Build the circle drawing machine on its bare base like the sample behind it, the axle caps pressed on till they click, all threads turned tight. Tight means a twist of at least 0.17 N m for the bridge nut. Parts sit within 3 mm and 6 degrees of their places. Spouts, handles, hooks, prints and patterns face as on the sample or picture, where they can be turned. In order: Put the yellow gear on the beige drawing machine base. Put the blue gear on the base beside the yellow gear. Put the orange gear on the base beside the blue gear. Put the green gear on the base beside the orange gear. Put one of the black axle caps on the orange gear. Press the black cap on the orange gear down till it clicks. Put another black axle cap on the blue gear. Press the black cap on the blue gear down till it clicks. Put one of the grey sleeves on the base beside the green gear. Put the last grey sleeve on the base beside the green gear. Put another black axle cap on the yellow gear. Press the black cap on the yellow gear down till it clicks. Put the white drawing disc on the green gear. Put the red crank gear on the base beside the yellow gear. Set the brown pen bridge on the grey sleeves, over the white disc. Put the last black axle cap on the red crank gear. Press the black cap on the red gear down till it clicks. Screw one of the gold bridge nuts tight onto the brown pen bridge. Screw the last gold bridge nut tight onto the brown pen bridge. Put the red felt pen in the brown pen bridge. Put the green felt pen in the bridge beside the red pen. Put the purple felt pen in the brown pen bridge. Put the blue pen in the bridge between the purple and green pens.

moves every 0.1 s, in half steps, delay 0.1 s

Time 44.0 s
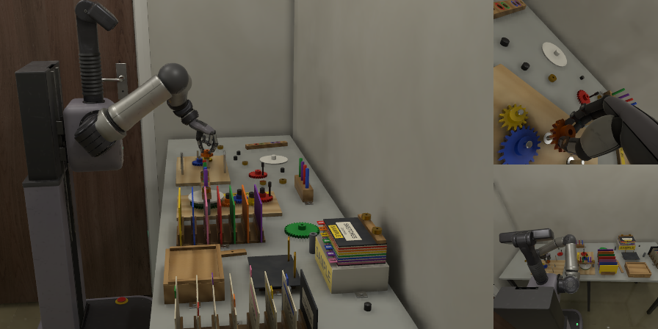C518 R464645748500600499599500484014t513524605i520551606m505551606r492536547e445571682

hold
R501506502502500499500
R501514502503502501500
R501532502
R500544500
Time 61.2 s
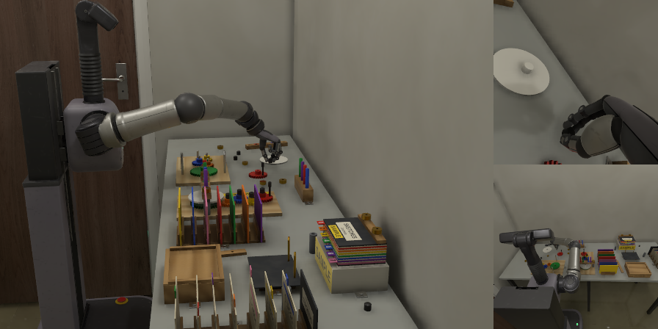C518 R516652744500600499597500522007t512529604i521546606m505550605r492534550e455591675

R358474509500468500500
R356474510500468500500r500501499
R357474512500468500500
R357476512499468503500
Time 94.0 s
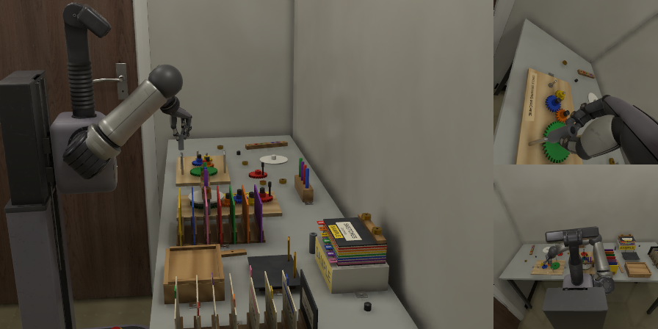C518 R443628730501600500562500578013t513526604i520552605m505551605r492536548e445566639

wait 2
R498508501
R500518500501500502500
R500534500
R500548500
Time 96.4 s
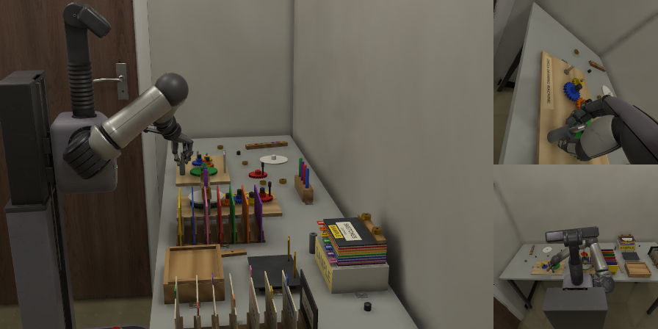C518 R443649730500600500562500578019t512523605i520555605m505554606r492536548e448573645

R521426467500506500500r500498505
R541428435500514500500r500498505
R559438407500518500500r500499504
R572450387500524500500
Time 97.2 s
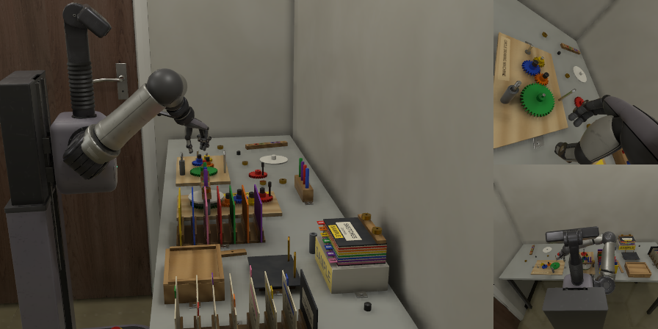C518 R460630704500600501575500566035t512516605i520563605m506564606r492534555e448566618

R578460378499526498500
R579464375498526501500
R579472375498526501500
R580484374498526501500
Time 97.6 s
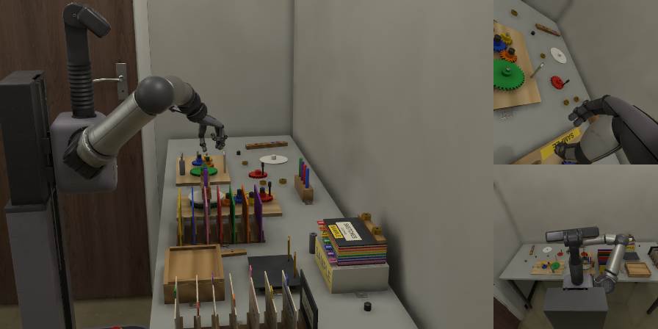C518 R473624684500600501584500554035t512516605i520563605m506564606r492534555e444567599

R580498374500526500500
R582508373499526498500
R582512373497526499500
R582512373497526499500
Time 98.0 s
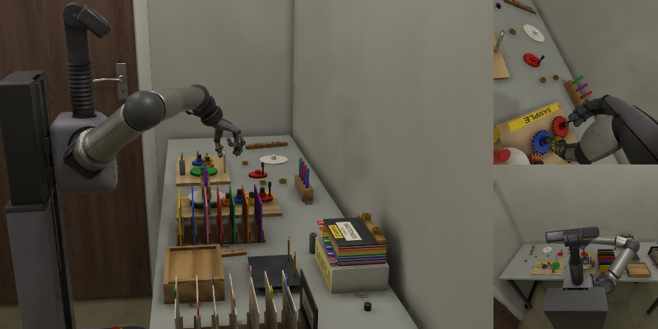C518 R486624664500600501591500542035t512516605i520563605m506564606r492534555e439573584

R582512373498528501500
R582514373500528500500
R582514373500528500500
R582514373499526498500
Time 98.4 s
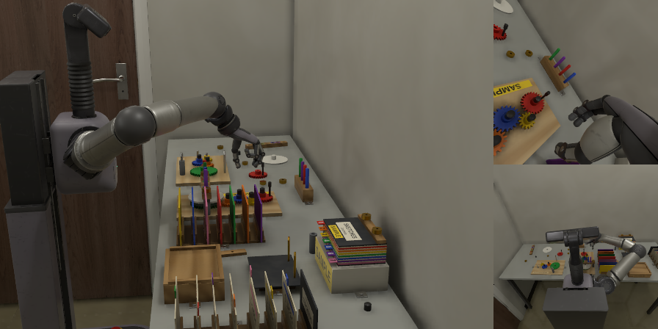C518 R500626643499600501596500528035t512516605i520563605m506564606r492534555e435580574

R580514374497526499500
R581518376497526499500
R580526377499526498500
R580534377500526500500
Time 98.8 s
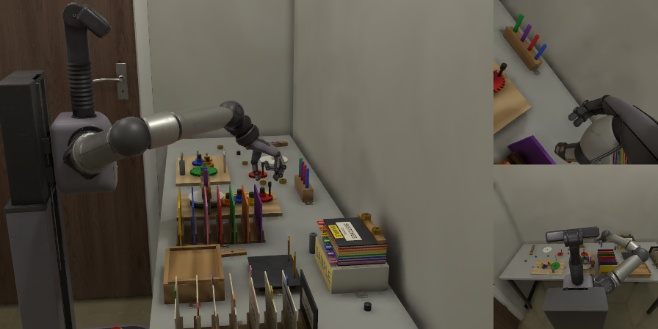C518 R513628623499600500599501513035t512516605i520563605m506564606r492534555e433585570

R578542378500526500500
R578544378500526500500
R576546379499526498500
R576548382499524498500
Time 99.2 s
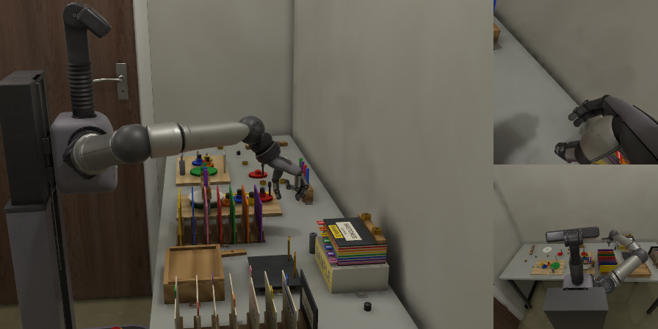C518 R526635603499600501600501499035t512516605i520563605m506564606r492534555e435589569

R571550389497522499500
R555550416497518499500
R534546447
R517532475499506498500
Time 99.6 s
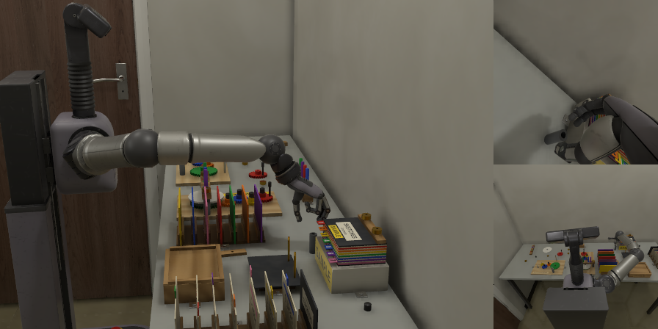C518 R537644586499600500599501487035t512516605i520563605m506564606r492534555e440592572

R505516490
hold
hold
hold
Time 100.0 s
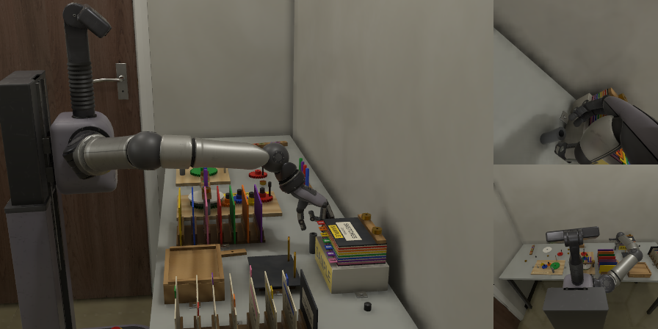C518 R538647584499600500599501486035t512516605i520563605m506564606r492534555e442594573

hold
hold
R498496504
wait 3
R498510504t500505500i500496500m500495500
R498522504t500506500i500495500m500494500
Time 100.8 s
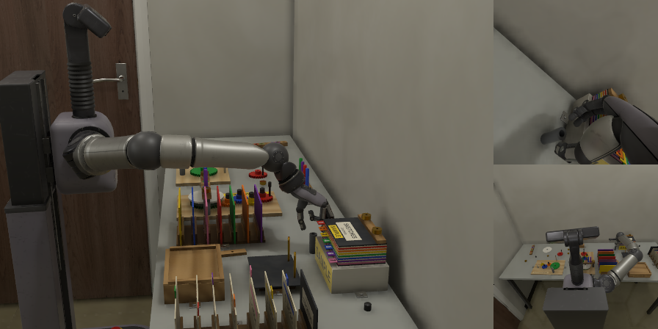C518 R538647584499600500599501486034t512516605i520563605m506563606r492534555e442594573

R498534504i500495500m500494500
R499534503t500505500i500495500m500494500
R499524503t500505500i500495500m500494500
Ri500495500m500494500
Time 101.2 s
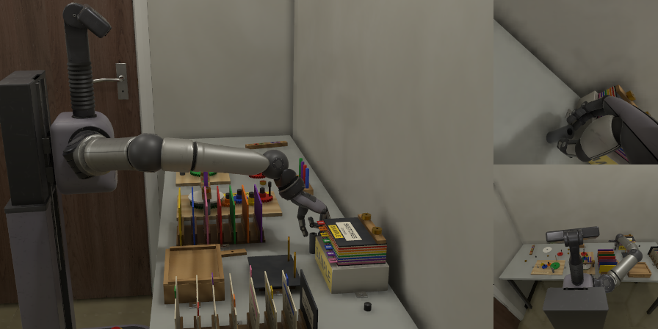C518 R538652584499600500599501486020t512523605i520556605m506555606r492534555e442595573

R498504501t500505500i500495500m500494500
Rt500500499i500495500m500499500
Ri500494500m500500499
Rt500505498i500498499m500496498
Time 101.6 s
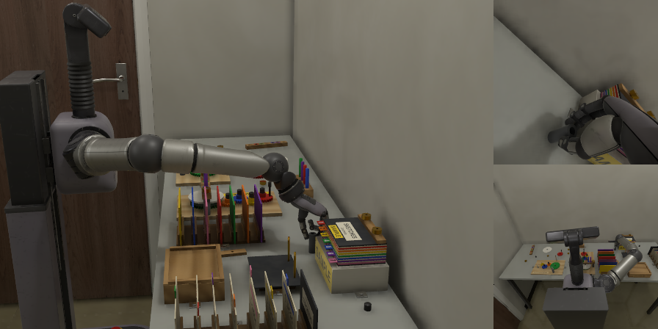C518 R538653584499600500599501486015t512524605i520551606m506552606r492534555e442596573

Rt501511498i499498499m500494498r500500498
R498496501t501508499i499500499m500496499
R498482504i499498499r500500497
R497466509t501508499
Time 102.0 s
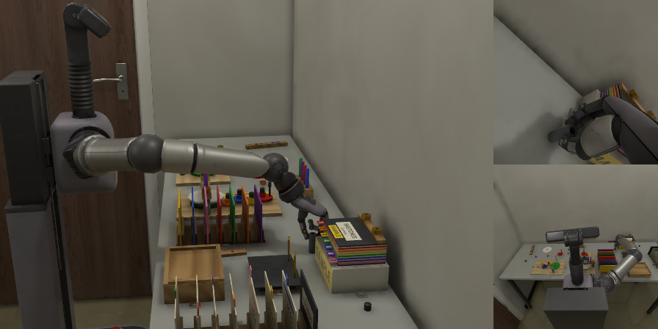C518 R538653584499600500599501486013t513526605i520552606m506551606r492534554e442596573

R485450536500494500500t501508498i500496499m499495498r500500498
R473442568500488500500r500500498e485482491
R459446598500480500500r500500498
R452454617500476500500t500508498r500501498
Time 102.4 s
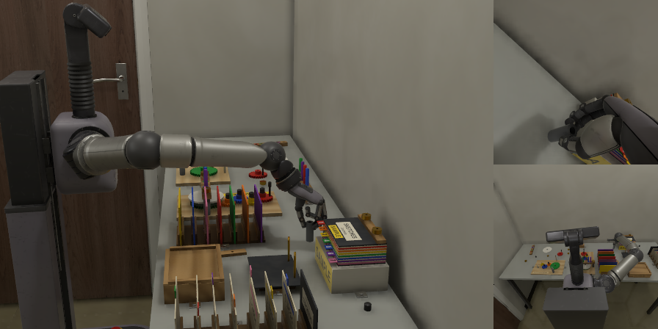C518 R536646590499600500599501489012t513526605i520551605m505551605r492534551e441594573

R449462626500474500500r500501498
R447464632500474500500t500509497i499495498
R446466633500474500500t500510497m500495498r500501498
R446466633500474500500
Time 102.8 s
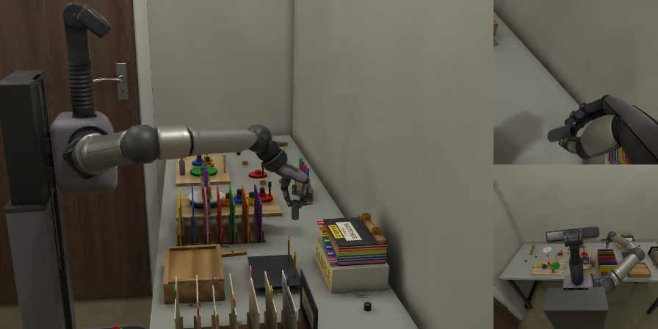C518 R528640610500600500600500503012t513526604i520551605m505550605r492535549e439590572

R446466633500472500500m500494498
R447466635500472500500r500501499
R447468635500472500500
R446468633500474500500
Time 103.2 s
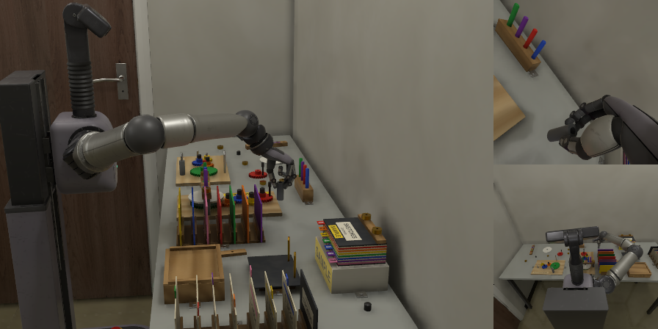C518 R520634631500600500598500518012t512526604i520551605m505550606r492536547e441585576

R446472633500474500500
R444476634500474500500
R445482636500472500500
R445484636500472500500
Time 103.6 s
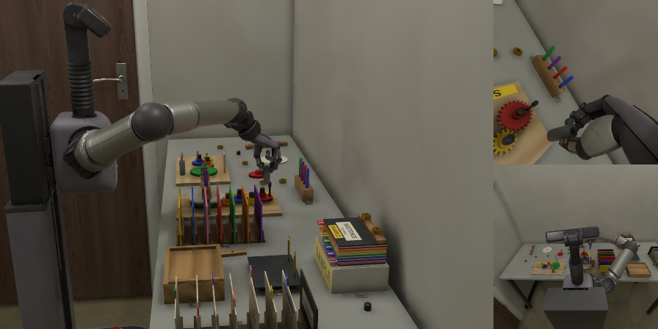C518 R511630653500600499595500532012t512526604i520551605m505550606r492536547e444580583

R445486636500472500500
R445488636503472501500
R443488637503472501500
R443488637502472499500
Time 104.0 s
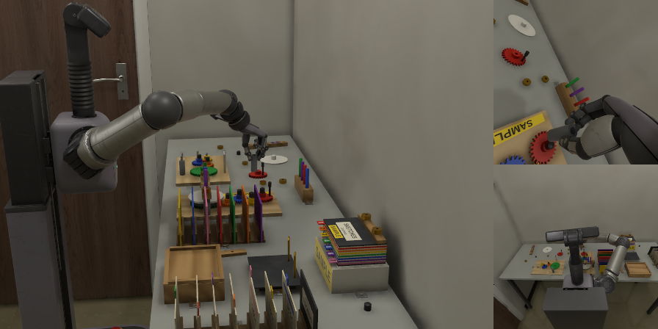C518 R503628674500600500588500547012t512526604i520551605m505550606r492536547e448575595

R443490637500474500500
R445490636500474500500
R445488636500474500500
R445488636500472500500
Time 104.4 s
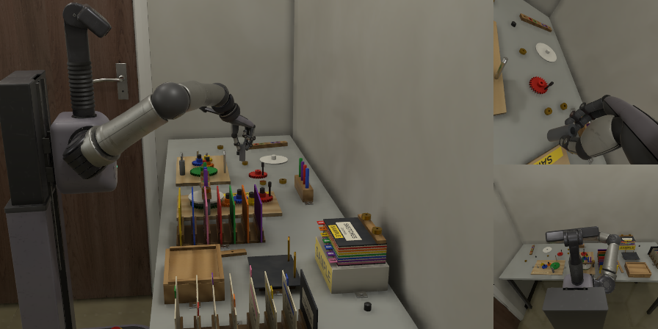C518 R494627696500600500581500559012t512526604i520551605m505550606r492536547e452573609

R445488636502472499500
R445490636502472499500
R446492633502474499500
R447496625500474500500
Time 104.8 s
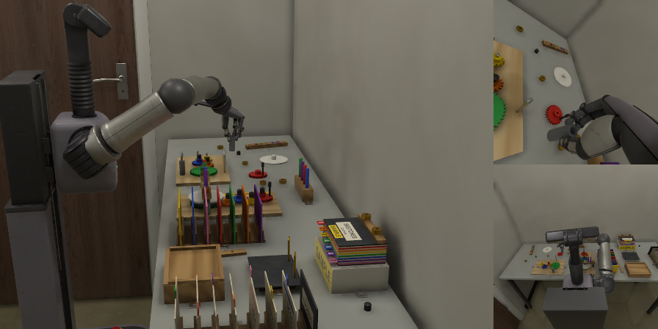C518 R486625718500600500570500571012t512526604i520551605m505550606r492536547e453573625

R459510595500480500500
R472520563
R486520530503494501500t502510498i498495499m500494497
hold
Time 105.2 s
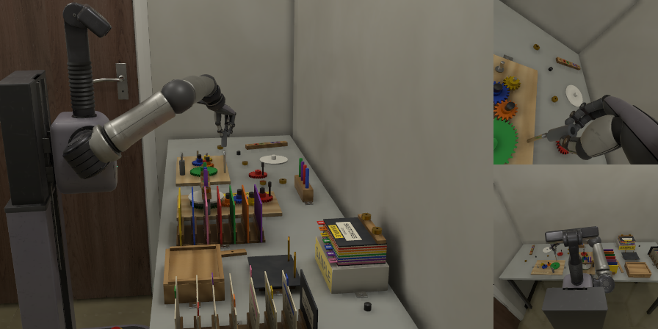C518 R479626733500600499563500578012t512526604i520551605m505550606r492536547e453576639

R498504504
hold
hold
hold
Rt500510497
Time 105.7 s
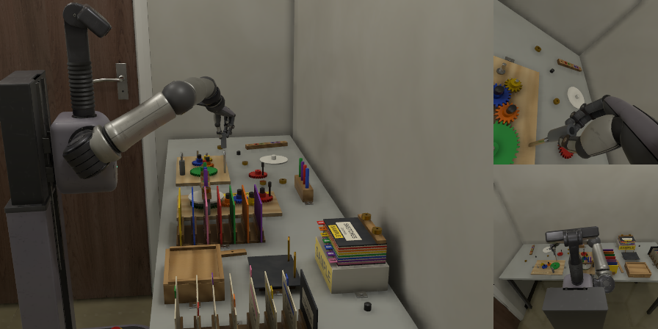C518 R479628734500600501562500578012t514526605i519551606m505550605r492536547e453577641

hold
R499500498
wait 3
R501502497t499510497i500496498
R501506494499500498500
R501510494
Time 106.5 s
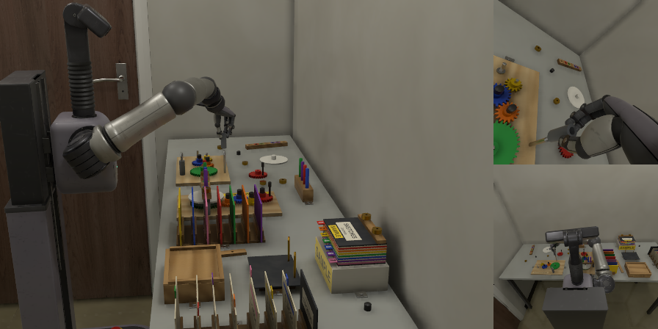C518 R479628733500600501562500578012t513526605i520551605m505550605r492536547e453577640

R501514497
R499526498
R500542500
R498556501
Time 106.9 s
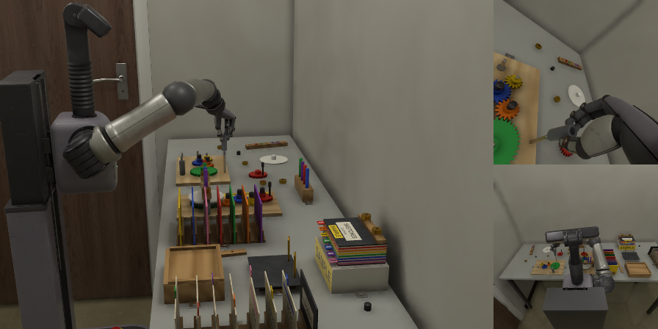C518 R480630733501600500562500578012t512526605i520551605m505550605r492536547e453578640

R498566501
R498570501
R498570501
R498564501
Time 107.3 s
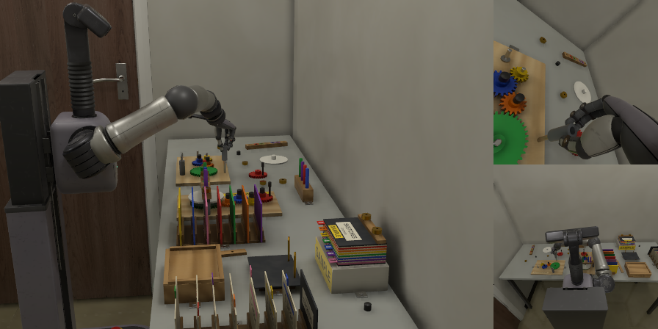C518 R480640733501600500562500578012t513526605i520551605m505550605r492536547e455581641

R498554501
R500536500
hold
hold
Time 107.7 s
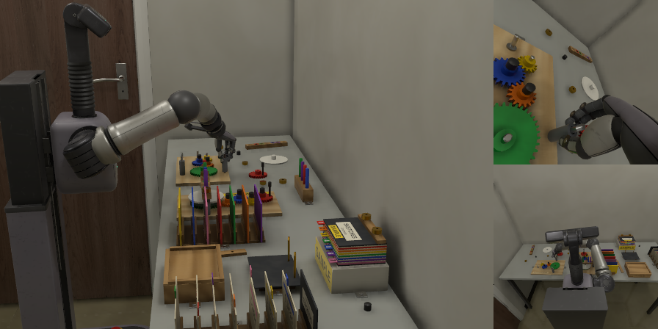C518 R480649733501600500562500578012t513526605i520551605m505550605r492536547e456584643

hold
Rt500507498i499497499m500495498
R498498501t500502500i500499500m500498500
R498496501t500499500i500501500m500501500
R498494501t500498500i500502500m500502500
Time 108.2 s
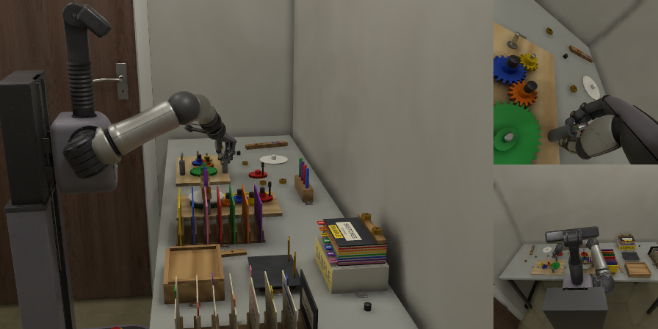C518 R480650733501600500562500578013t513526605i520552605m506550605r492536547e456585643

R499482498t500497500i500503500m500504500
R499466498t500496500i500504500m500504500
R499440498t500494500i500507500m500508500r500499504
R498420501i500505500r500498505
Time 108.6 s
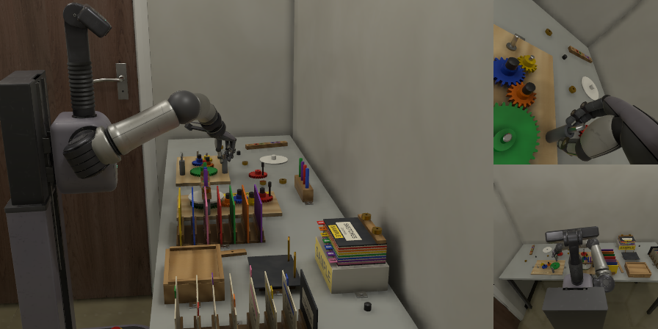C518 R480648733501600500562500578019t512522605i520555605m506554606r492536547e456584642

R498420501r500498506
R498434501i500501500r500499504
R498460501r500499503
R500478500r500500502
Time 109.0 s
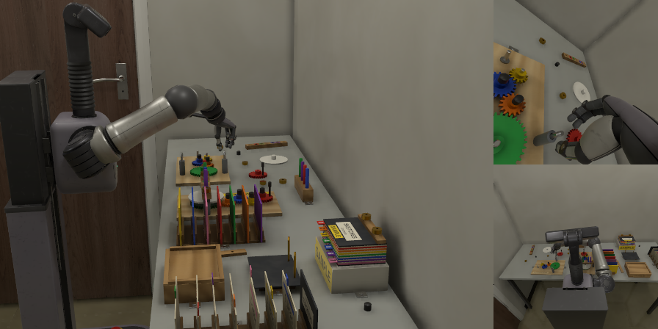C518 R480636733501600500562500578029t512518605i520560605m506560606r492534553e454580641

hold
Rr500500501
hold
hold
B500497500
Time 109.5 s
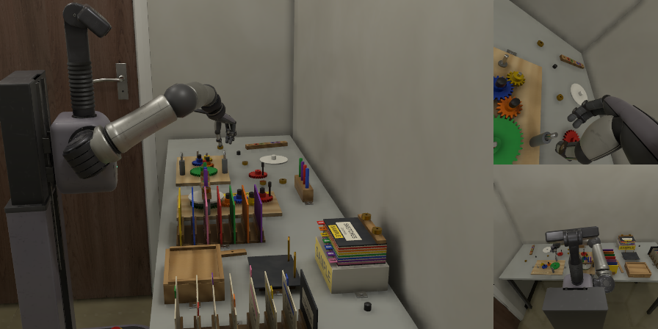C518 R480634733501600500562500578030t512518605i520560605m506560606r492534555e454579640

B499489500
B499477500
B498465500
B498455500
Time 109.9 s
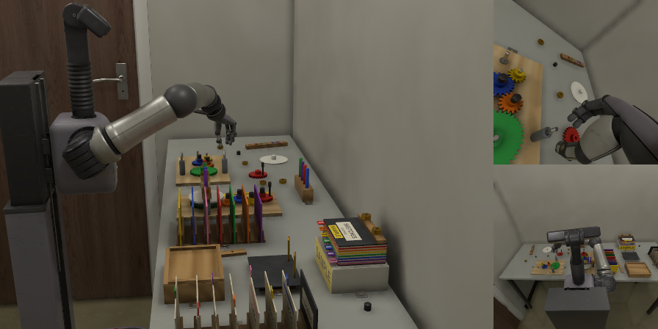C518 R480634729501600500562500578030t512518605i520560605m506560606r492534555e454579636

B497446500
B497439500
B497435500
B497433500
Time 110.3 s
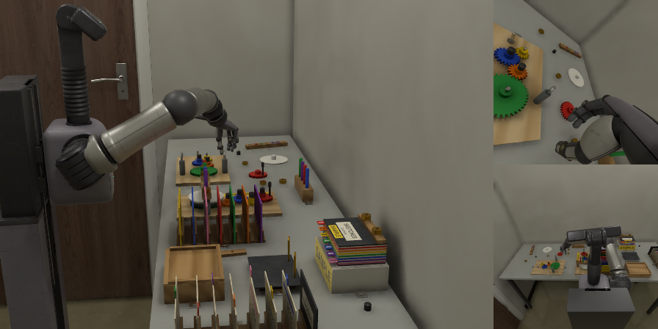C518 R482634707501600500562500578030t512518605i520560605m506560606r492534555e456579615

B496433500
B496435500
B497440500
B498446500
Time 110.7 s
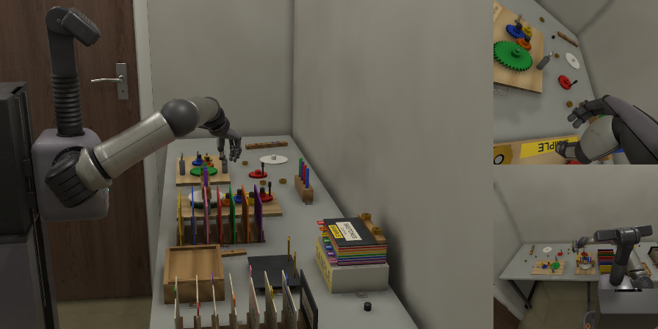C518 R484634679501600500562500578030t512518605i520560605m506560606r492534555e459579587

B498455500
R498500504 B498466500
B499478500
B499489500
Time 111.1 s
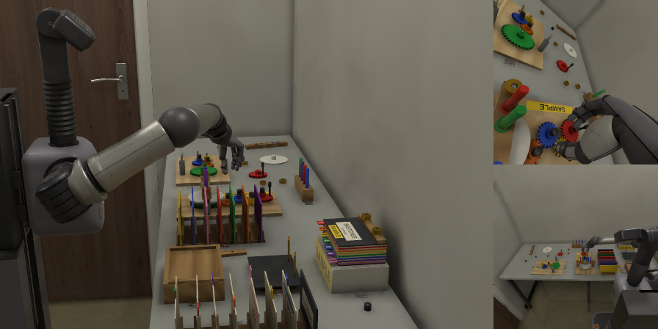C518 R486633659501600500562499578030t512518605i520560605m506560606r492534555e460579567

hold
hold
hold
hold
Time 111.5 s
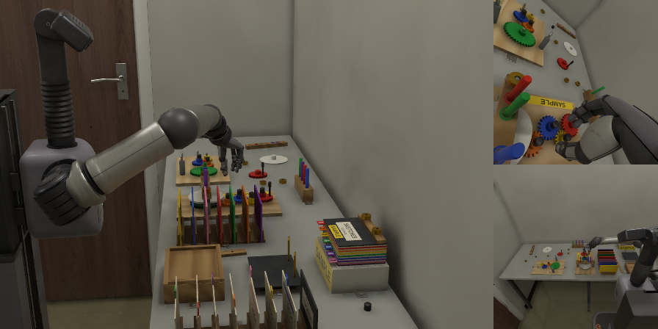C518 R486634657501600500562500578030t512518605i520560605m506560606r492534555e461579564

hold
R501484497
R504470488500504500500
R522464457500512500500
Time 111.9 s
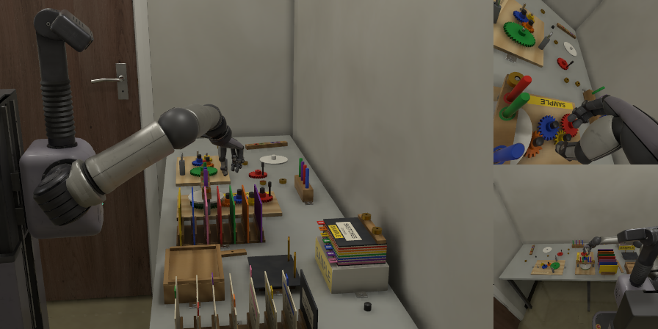C518 R486633657501600500562500578030t512518605i520560605m506560606r492534555e461579564

R540468422500522500500
R556478392500528500500
R563488376500532500500
R565494369500534500500
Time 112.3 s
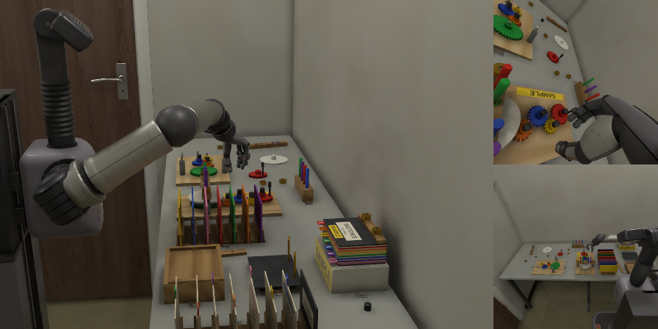C518 R491628647501600500569499572030t512518605i520560605m506560606r492534555e461576556

R565498369500536500500
R567500368498536501500
R565500369498536501500
R567500368498536501500
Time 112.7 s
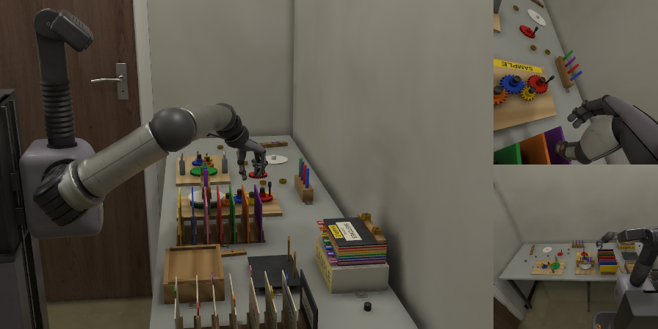C518 R502628626501600500582499558030t512518605i520560605m506560606r492534555e460574541

R567500368499536498500
R567500368499536498500
R566502371500534500500
R566504371500534500500
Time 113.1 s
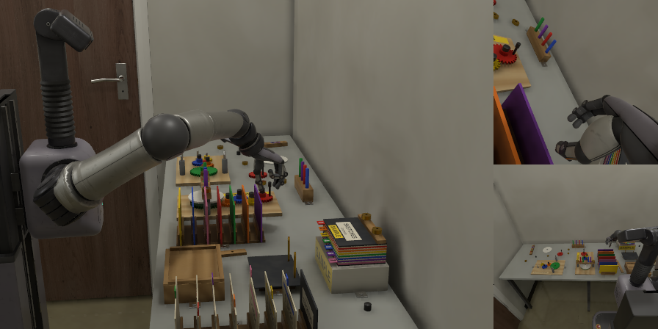C518 R513628605501600500592499540030t512518605i520560605m506560606r492534555e458575528

R566506371498536501500
R565508369498536501500
R566508371498536501500
R567508368499536498500
